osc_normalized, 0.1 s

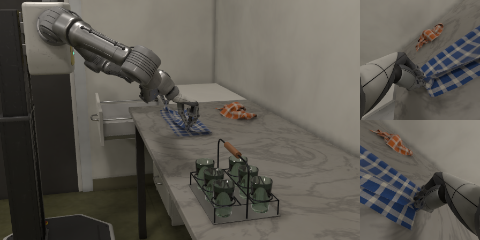R 596 -186 852, 11 0 -99, 99 0 11, 0, tips 17 40 135, 26 54 136, 6 53 135, -11 46 60. L 586 222 860, 11 -1 -99, -99 0 -11, 0, tips 17 -43 135, 26 -53 135, 8 -52 136, -11 -47 61. Base. Camera 140 -1779 1319, 24 93 -26, 97 -25 0

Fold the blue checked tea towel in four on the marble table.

[-0.019, 0.001, -0.023, 0.003, -0.015, -0.004, 1.00, 0.000, 0.000, 0.000, 0.000, 0.000, 0.000, 0.000, 0.000, 0.000, 0.000, 0.000, 0.000, -0.014, -0.004, -0.034, 0.000, 0.000, 0.000, 1.00, 0.000, 0.000, 0.000, 0.000, 0.000, 0.000, 0.000, 0.000, 0.000, 0.000, 0.000, 0.000, 0.000, 0.000, 0.000]
